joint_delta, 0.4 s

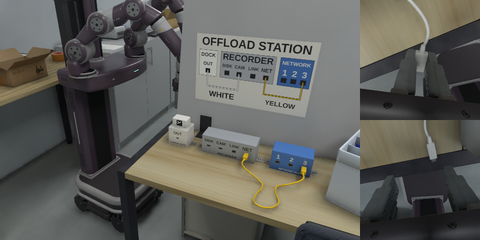R joints -25 43 13 84 3 43 -162, 466 8 72, -6 1 -100, 9 -100 -1, 66. L joints -2 35 12 111 -1 18 155, 444 178 62, 7 0 -100, -47 -88 -4, 16. Torso joints 635. Base. Camera 1089 -1030 588, -47 76 -44, 85 52 0

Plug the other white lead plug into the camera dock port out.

R508553482439500543494500 L500499500501501500499485 B500500500
